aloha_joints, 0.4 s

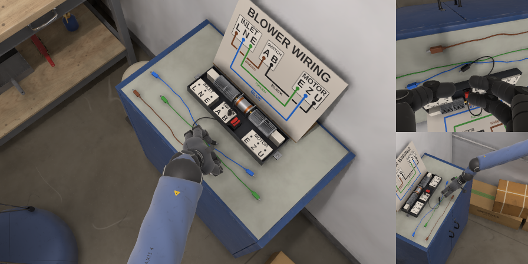R joints 84 69 -107 98 -37 -14 44, 838 -533 96, 52 9 -85, 28 92 27, 20, tips 0 -22 159, 15 20 160, -15 21 160. Torso joints 900. Base. Camera 536 -735 1184, 28 23 -93, 64 -77 0
[1.473, 1.210, -1.871, 1.716, -0.644, -0.245, 0.763, 0.13, 0.000, -0.022, 0.159, 0.015, 0.020, 0.160, -0.015, 0.021, 0.160, 0.900, 0.000, 0.000, 0.000]

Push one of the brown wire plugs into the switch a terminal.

[1.480, 1.135, -1.823, 1.600, -0.928, -0.110, 1.384, 0.13, 0.000, -0.022, 0.159, 0.015, 0.020, 0.160, -0.015, 0.020, 0.160, 0.900, 0.000, 0.000, 0.000]
